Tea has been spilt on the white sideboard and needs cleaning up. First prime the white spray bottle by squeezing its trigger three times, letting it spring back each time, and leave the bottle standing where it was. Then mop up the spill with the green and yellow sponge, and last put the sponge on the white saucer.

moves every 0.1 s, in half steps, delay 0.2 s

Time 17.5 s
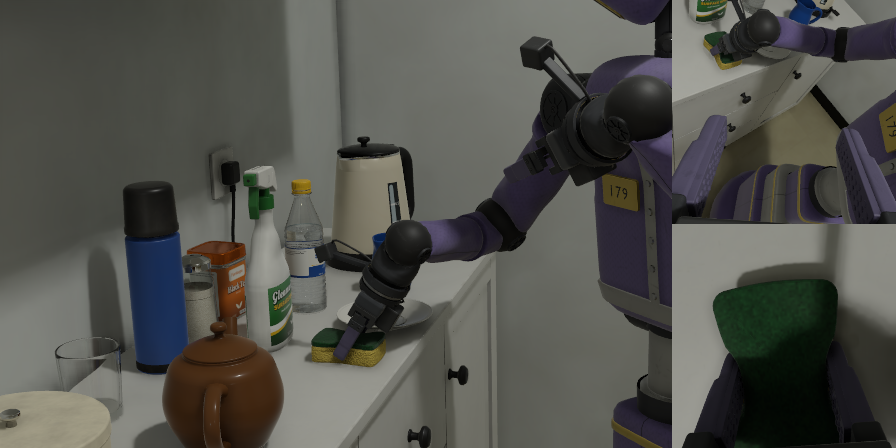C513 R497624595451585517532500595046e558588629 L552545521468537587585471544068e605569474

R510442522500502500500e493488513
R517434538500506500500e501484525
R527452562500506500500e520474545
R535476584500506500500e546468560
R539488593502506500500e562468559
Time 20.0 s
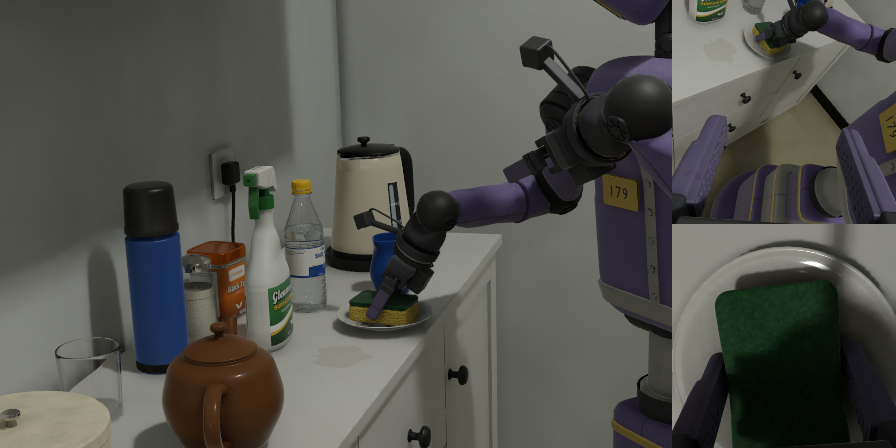C513 R511621631453585521541500591067e583578647 L552545521468537587585471544068e605569474

R507466497
R507440497
R505418497e484486511
R500408498e473484511
R496406499e461480511
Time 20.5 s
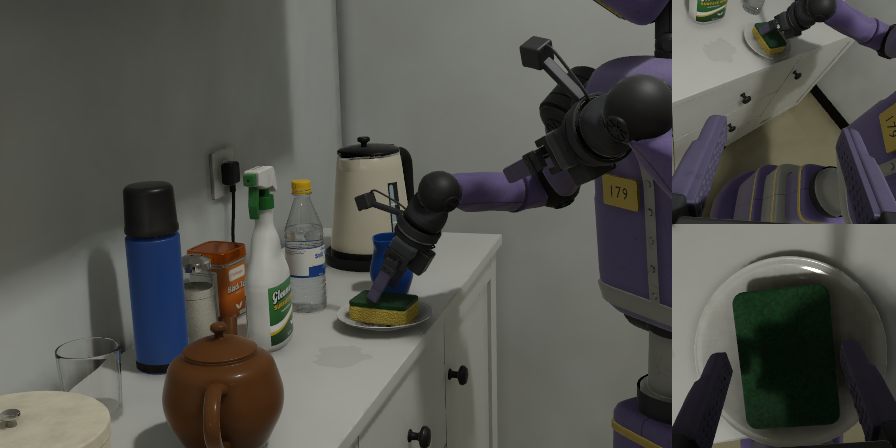C513 R512611630453585521541500591067e583576648 L552545521468537587585471544068e605569474

R494420501
R494440501
R496462501
R500482500
hold
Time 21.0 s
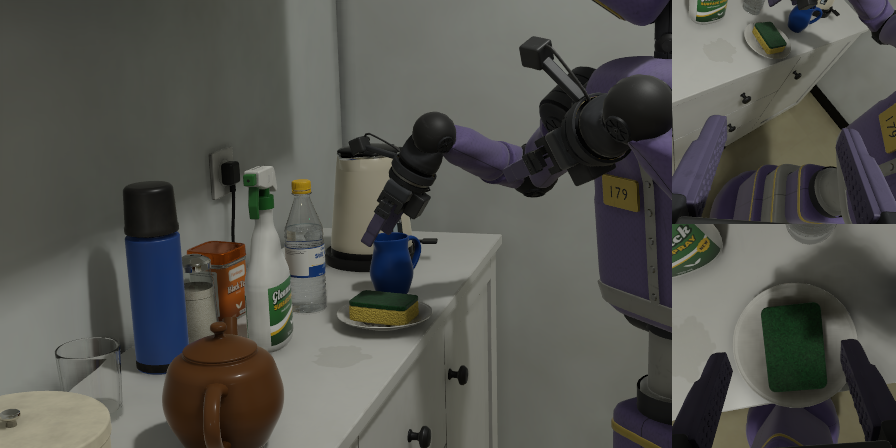C513 R510591630453585521541500591067e575572651 L552545521468537587585471544068e605569474

hold
hold
hold
hold
hold
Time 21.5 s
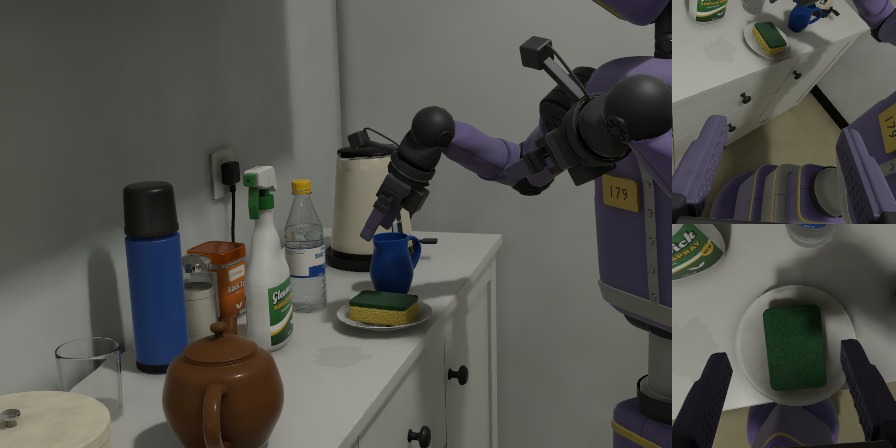C513 R510590630453585521541500591067e574571651 L552545521468537587585471544068e605569474

hold
hold
hold
hold
hold
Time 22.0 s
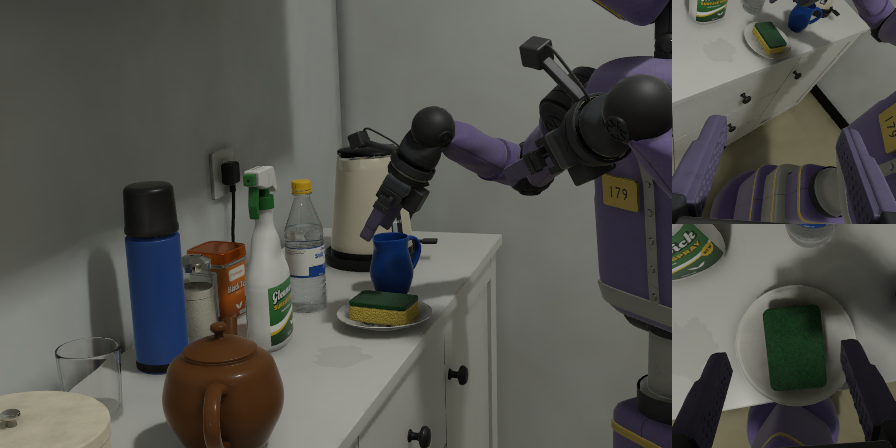C513 R510590630453585521541500591067e574571651 L552545521468537587585471544068e605569474

hold
hold
hold
hold
hold
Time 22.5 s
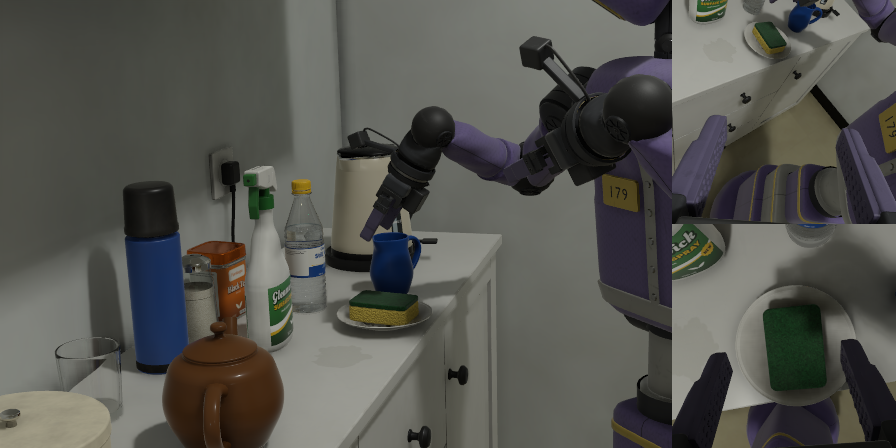C513 R510590630453585521541500591067e574571651 L552545521468537587585471544068e605569474

done
